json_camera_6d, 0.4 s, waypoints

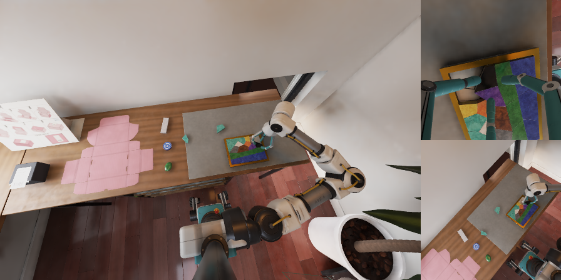R 305 22 870, -6 49 87, -53 72 -45, 39, tips 0 -26 200, 23 13 200, -22 13 199. Base. Camera 1724, -1 -40 -92
{"arm": {"position": [0.305, 0.022, 0.870], "rotation": [0.848, 0.484, -0.215, -0.526, 0.724, -0.445], "gripper": 0.039, "thumb": [0.000, -0.026, 0.200], "index": [0.023, 0.013, 0.200], "middle": [-0.022, 0.013, 0.199]}, "base": [0.000, 0.000, 0.000]}

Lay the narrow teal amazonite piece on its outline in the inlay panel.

{"arm": {"position": [0.288, 0.016, 0.862], "rotation": [0.832, 0.506, -0.230, -0.552, 0.709, -0.439], "gripper": 0.043, "thumb": [0.000, -0.028, 0.200], "index": [0.024, 0.014, 0.200], "middle": [-0.024, 0.014, 0.199]}, "base": [0.000, 0.000, 0.000]}
